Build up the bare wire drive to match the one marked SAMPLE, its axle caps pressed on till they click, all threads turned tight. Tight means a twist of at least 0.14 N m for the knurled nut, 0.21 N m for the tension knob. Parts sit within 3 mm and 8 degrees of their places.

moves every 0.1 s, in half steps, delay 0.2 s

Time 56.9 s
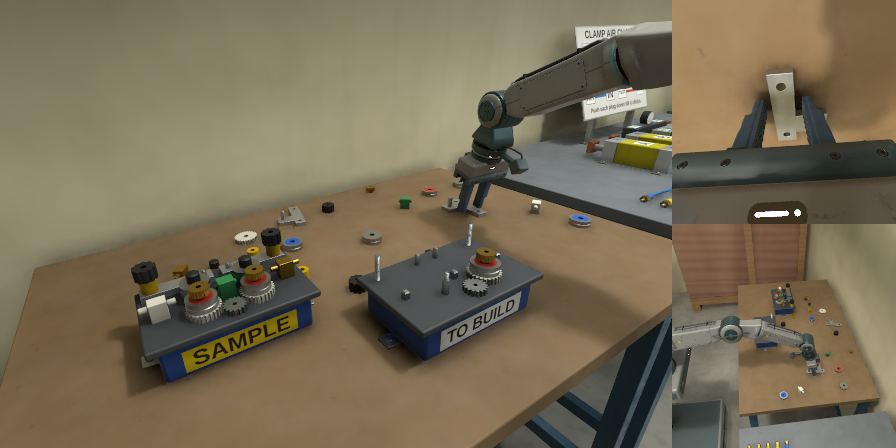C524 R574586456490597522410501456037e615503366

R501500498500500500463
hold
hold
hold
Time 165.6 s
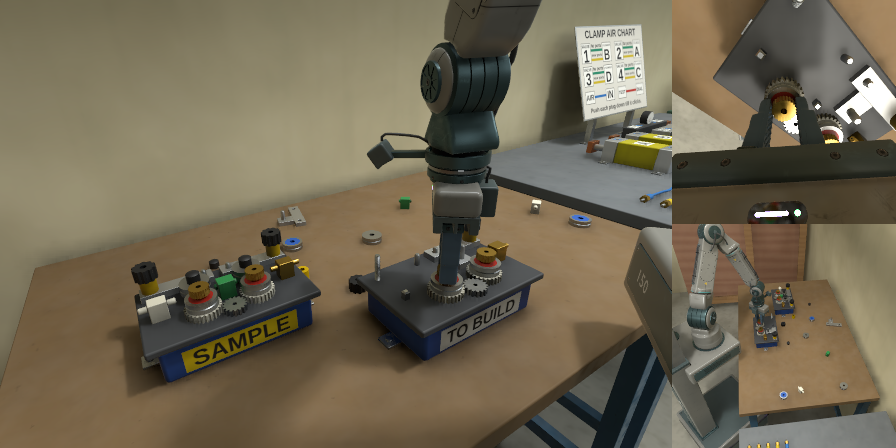C524 R533565356500600501522499598024e551432312

R500500500500500500510
R500500500500500500506
hold
hold
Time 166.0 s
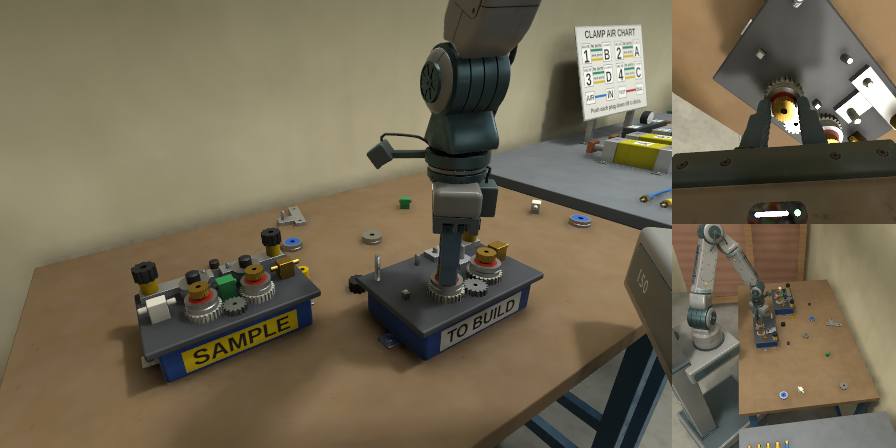C524 R533565356500600501522499598030e551432312

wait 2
R502468501
R503440508500498500500
R514436539500488500500
R525454576499476497500
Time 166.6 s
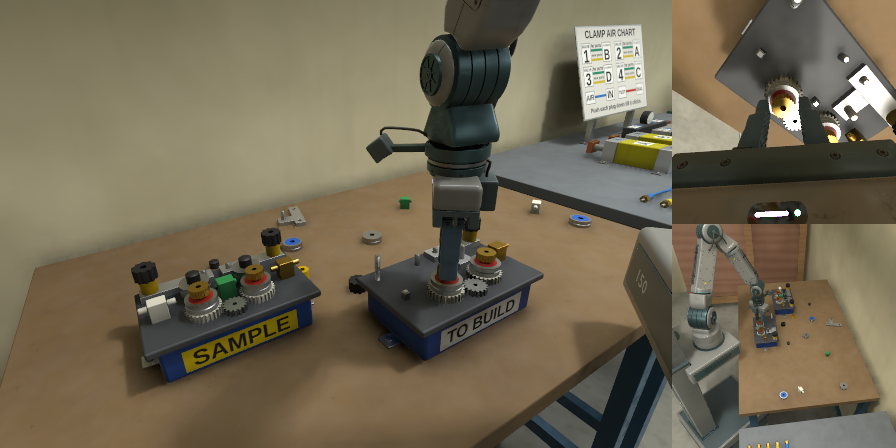C524 R533559356500600501522499598030e556429310

R533476603499470497500
R536492611499468497523
R538500611502466496500
R536500611502466496500
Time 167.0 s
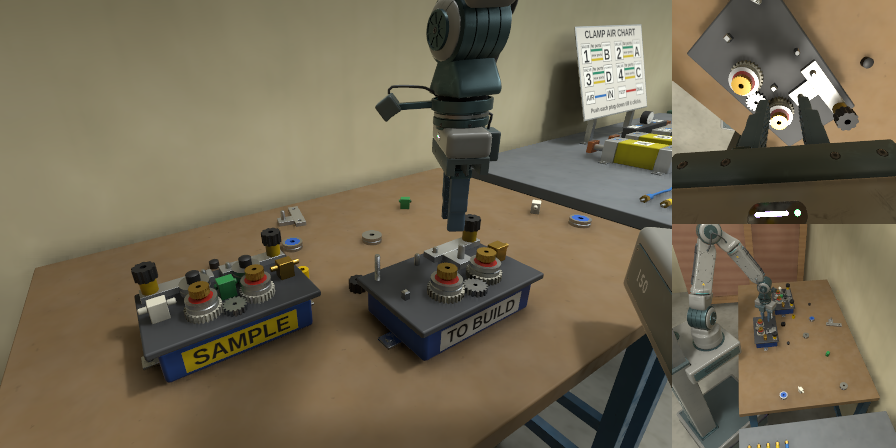C524 R539553374501600500503500600040e557428320

R536500611501464498500
R536504611501466498500
R536510611501466498500
R534516610501466498500
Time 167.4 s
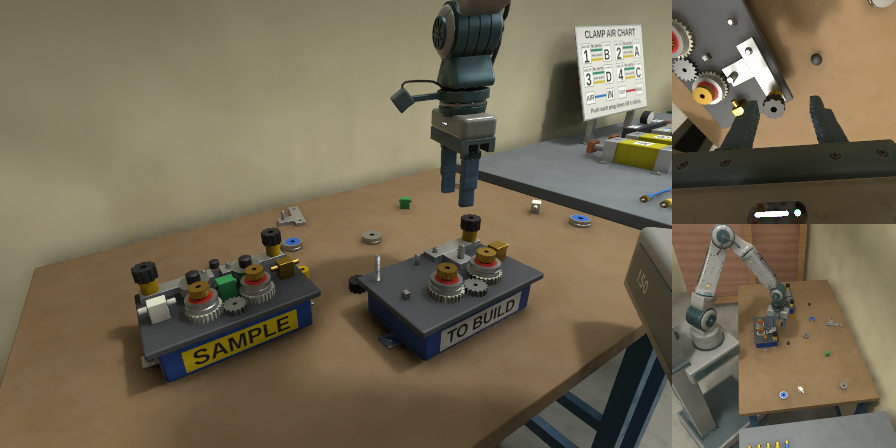C524 R547553397503600501478500598053e554431336

R535520608501466498500
R535524608503466499500
R535524608503468499500
R535524608503468499500
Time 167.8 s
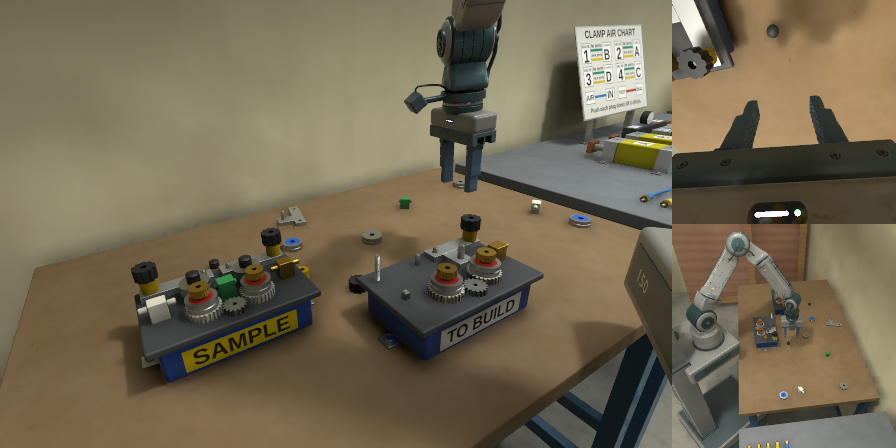C524 R554558419504600502455500590053e553439353

R535526608503466499500
R535526608503466499500
R535526608503468499500
R535526608503468499500
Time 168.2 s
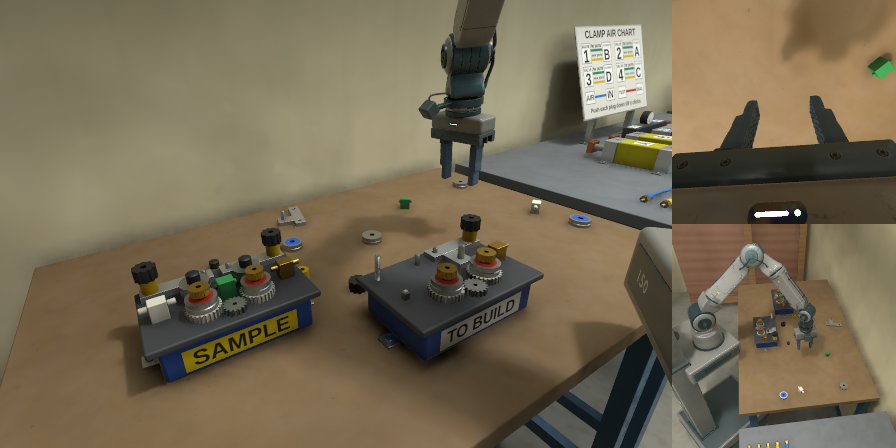C524 R562563441505600504436500577053e556448370

R535526608503466499500
R535526608503466499500
R535526608503468499500
R535526608504468500500
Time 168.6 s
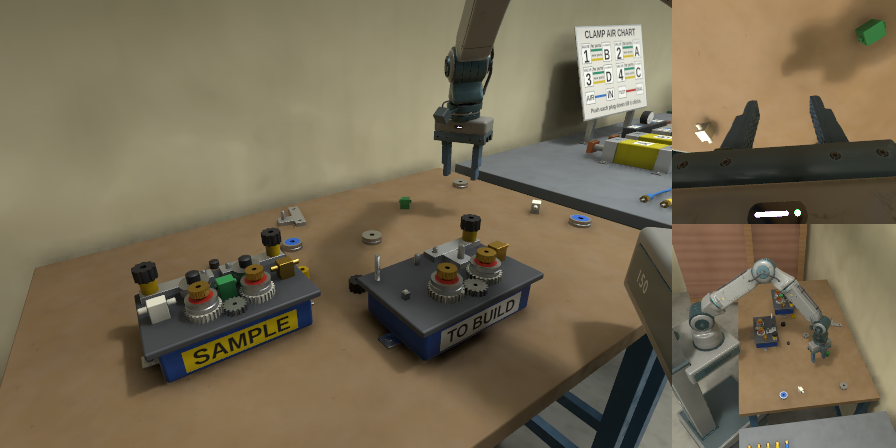C524 R569568463505600506420500559053e563460386

R535526608504466500500
R535526608504466500500
R534530605503468499500
R529534595503472499500
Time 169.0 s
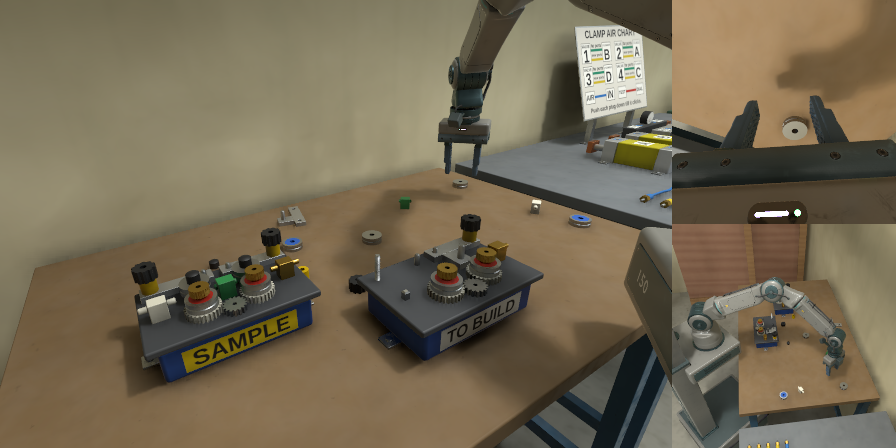C524 R577573485504600509408500539053e572476400

R520538561503482499500
R506536526502492501500
R498522506
R497508501502500501500
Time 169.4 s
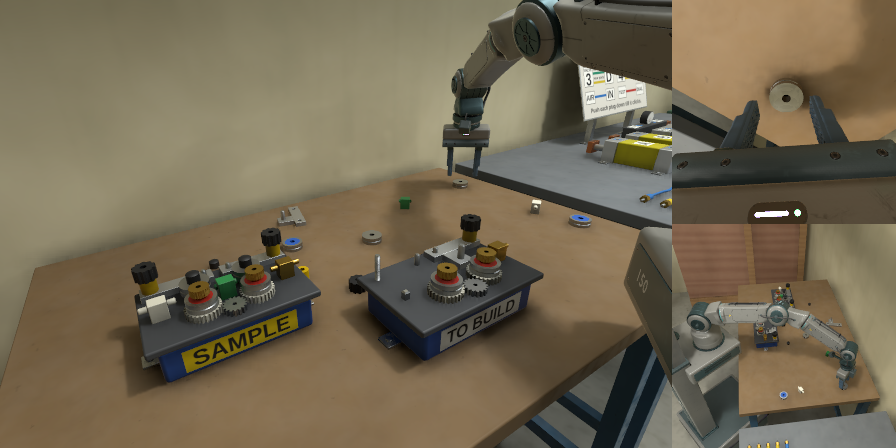C524 R581581498504599510403501526053e581495408

R500500500
hold
R500502500
R499514502
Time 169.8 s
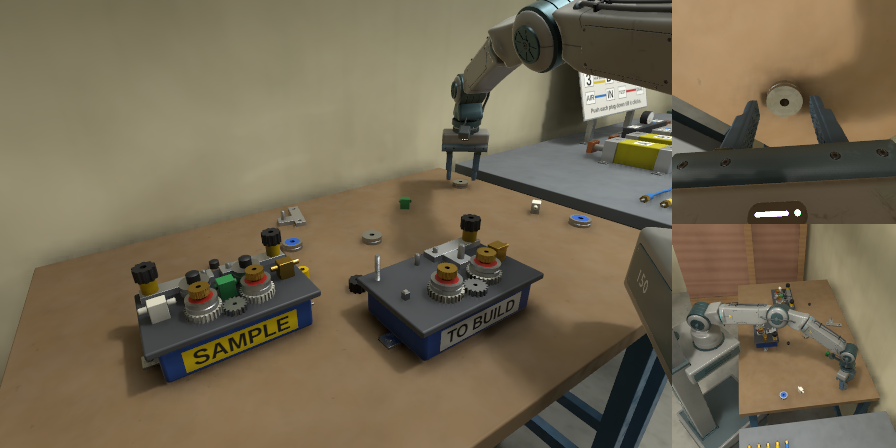C524 R581582498503599510403500526053e581495408

R498526499
R498524499
R503514499
R502504501
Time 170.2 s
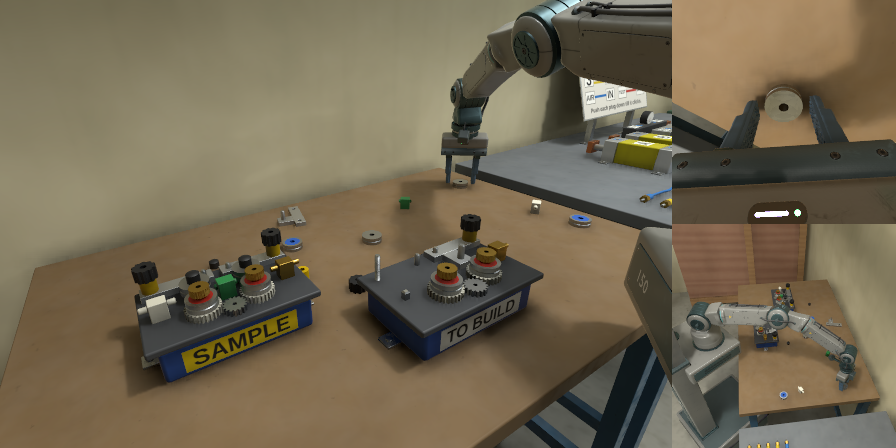C524 R581586498503599511403500526053e581498409

hold
hold
R500500500500500500460
R500500500500500500460
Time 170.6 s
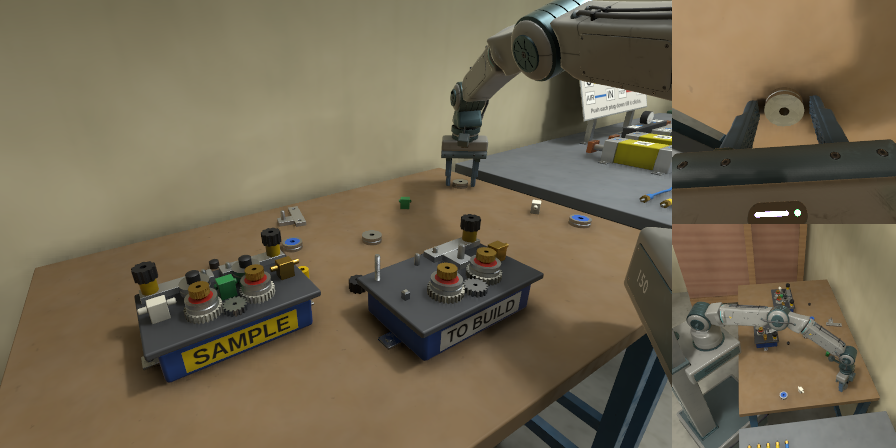C524 R581586498503599511403500526053e581498409

R500500500500500500460
R500500500500500500490
R501500498500500500490
R501500498500500500490
R500500500
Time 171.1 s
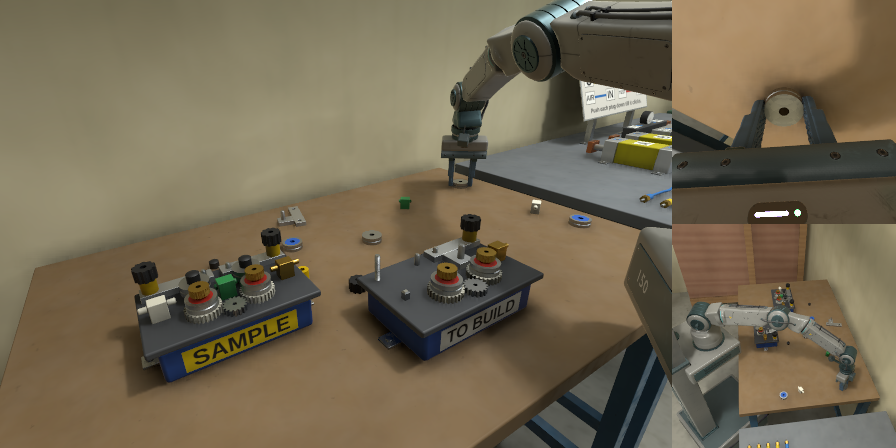C524 R581586498503599511403500526038e581498409

hold
R498500499
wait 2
R500500500
hold
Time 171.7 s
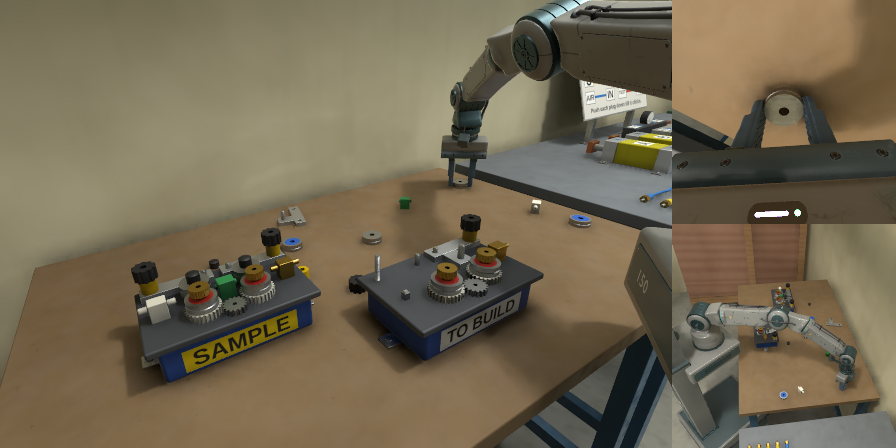C524 R581586498503599511403500526038e581498409

hold
R497476488500498500500
R491452470500494500500
R480444439502488501500
R474458408500484500500e455380448
R469468394500480500500
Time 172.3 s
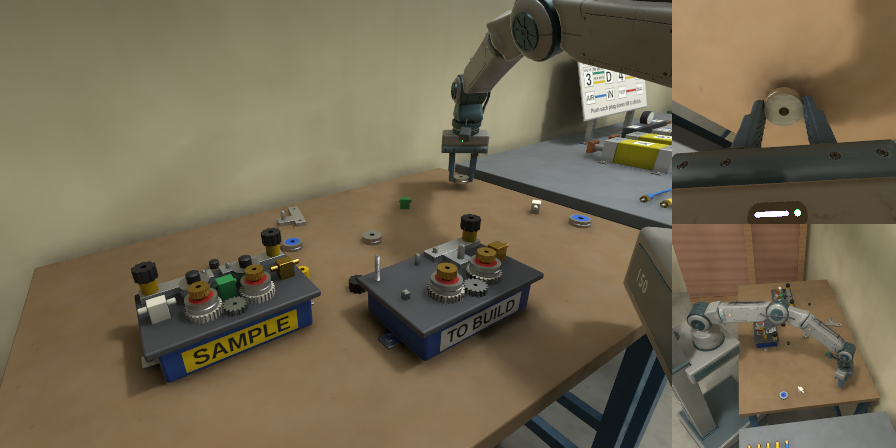C524 R579580492502599511402500522038e578485405

R469470389498480499500
R469472389498480499500
R471474390498480499500
R470472392498480499500
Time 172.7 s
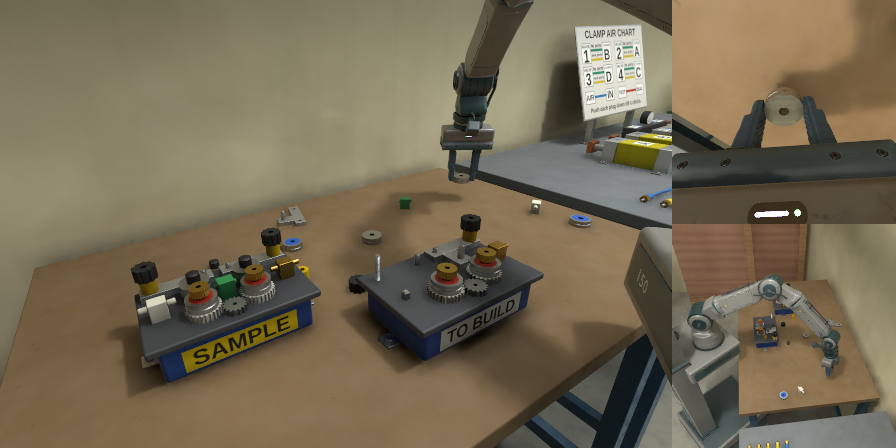C524 R572574470501599512400500508038e571463393

R470472392498482499500
R468472391498482499500
R468474391500480500500
R470474392500480500500
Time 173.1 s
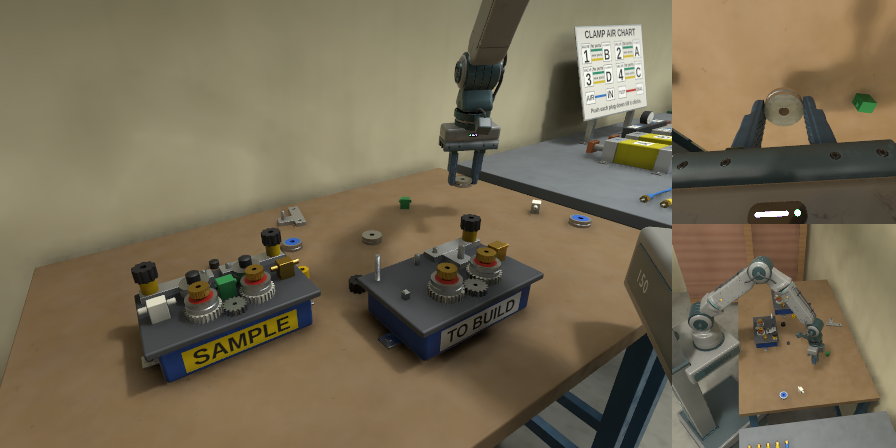C524 R566568448500599511400500495038e569448379

R470472392498480499500
R468472391498480499500
R468472391498480499500
R468474391500480500500
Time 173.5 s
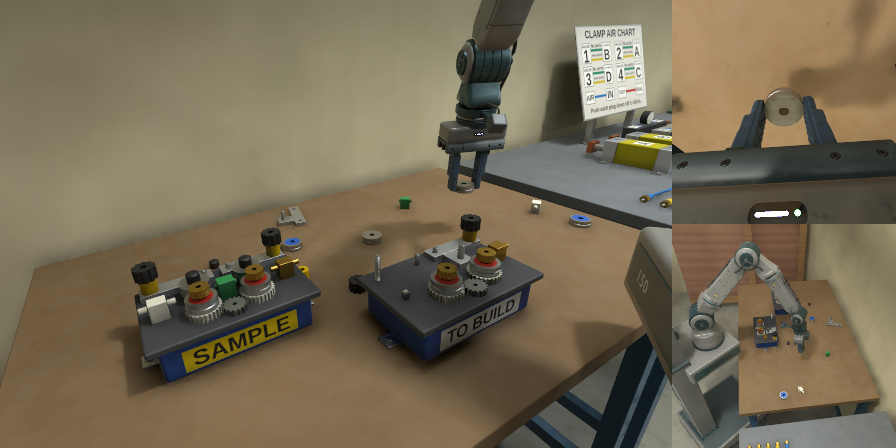C524 R559563426498599511402500480038e570436365

R467474393500480500500
R468476391498482499500
R470480392498482499500
R469486389498480499500
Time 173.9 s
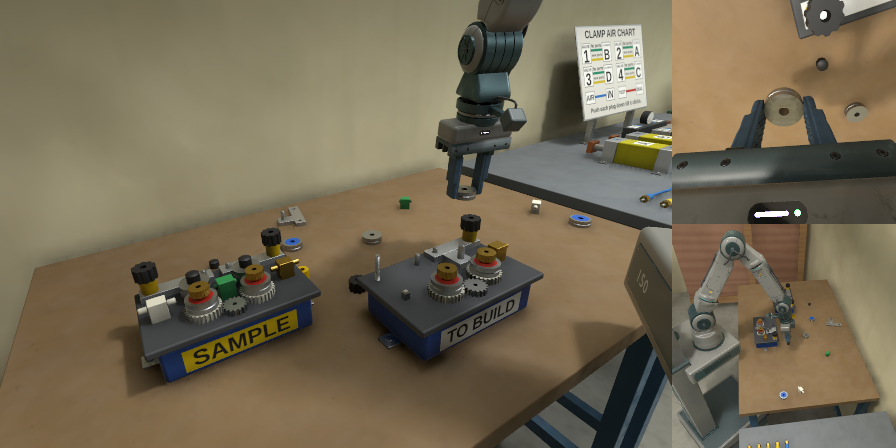C524 R552558404497599511406501467038e571427350

R468492391500480500500
R469500394500480500500
R471510403500482500500
R483522437497488501500
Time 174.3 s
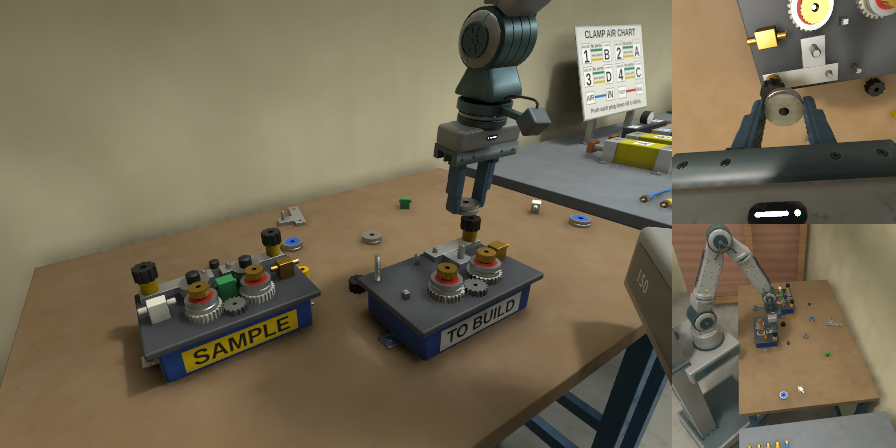C524 R545556382495599511411501454038e573423337

R492530473
R499522497
R501510503500500500500
R502500501
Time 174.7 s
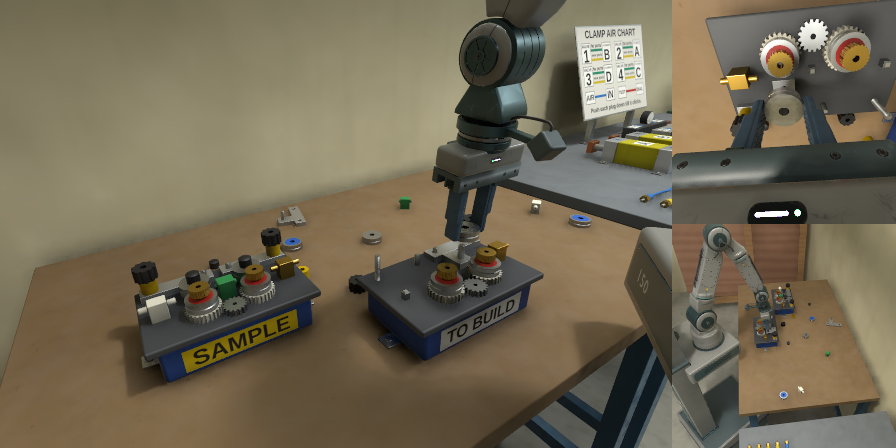C524 R543561374494599509414500450038e570424337

hold
R498500499
R498508499
R500516500
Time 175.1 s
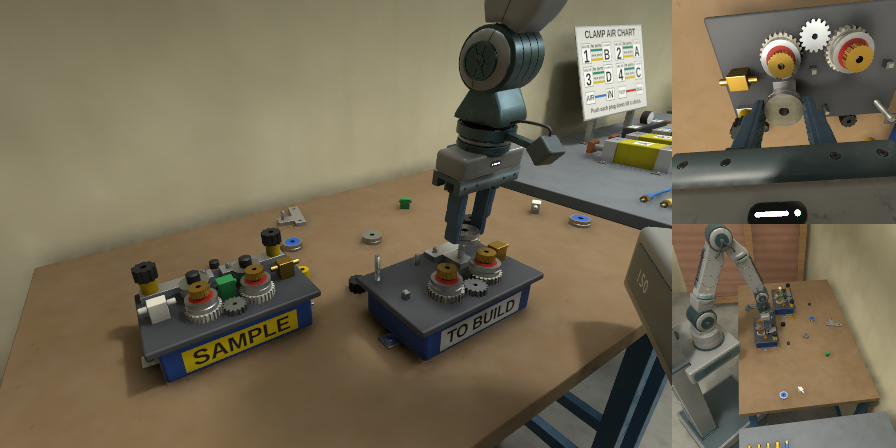C524 R543561374494599510414500450038e570424337

R500524500
R500526500
R501528498
R503526499
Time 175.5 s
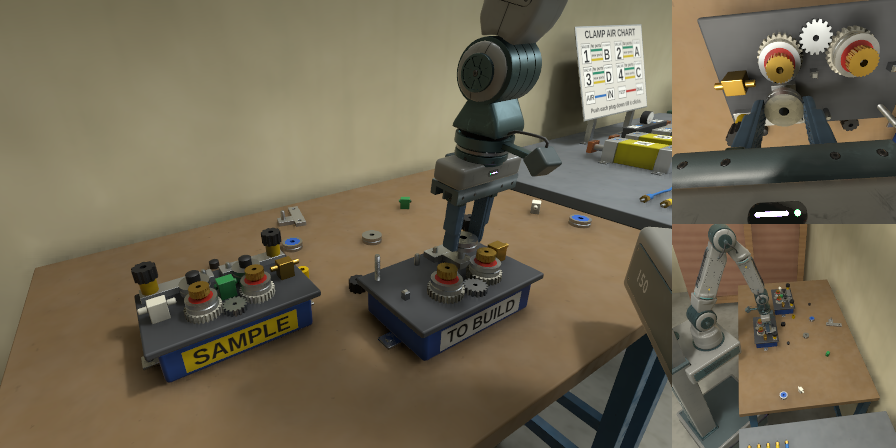C524 R543565374494599510414500450038e567426340

R503516499
hold
hold
R501500498500500500510
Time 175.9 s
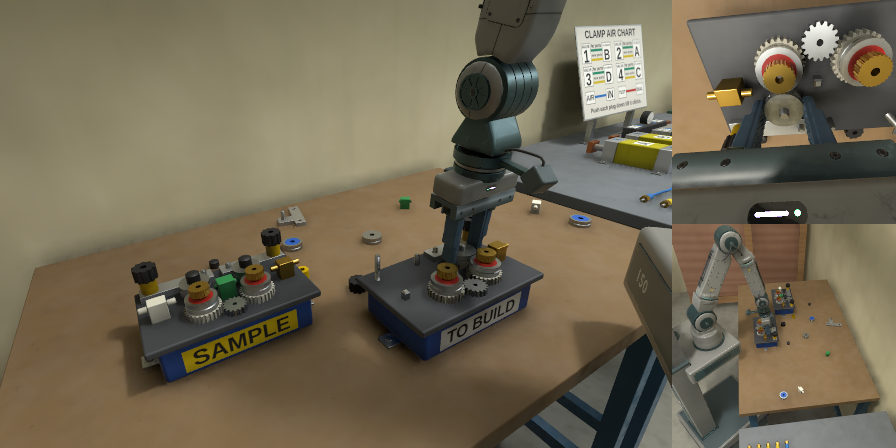C524 R543569374494599510414500450038e564428344

R501500498500500500506
R501500498
hold
hold
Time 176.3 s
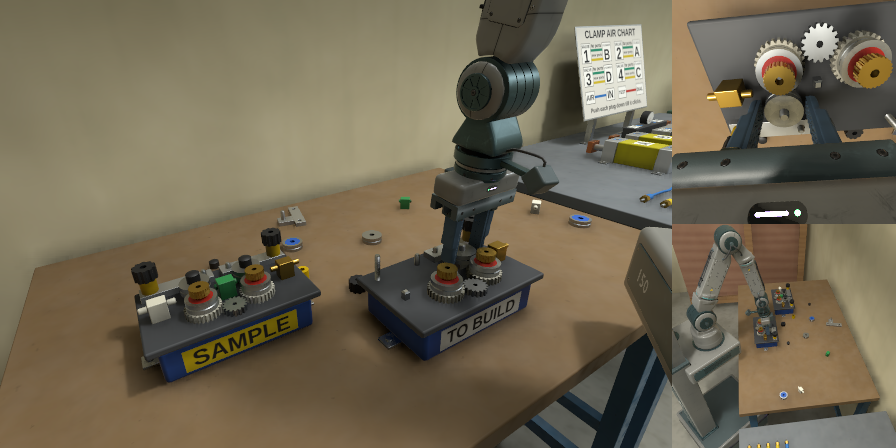C524 R543569374494599510414500450044e564428343

hold
hold
hold
R499500502
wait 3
R500468500
R499436508498506499500
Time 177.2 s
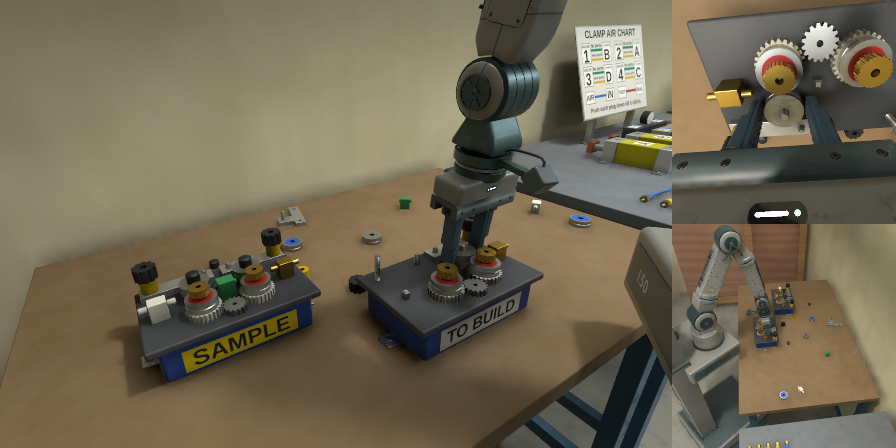C524 R543569374494599510414500450044e564428344

R494426539496528498500
R490442576493556497500
R484470610489580495500
R483496623488588497487
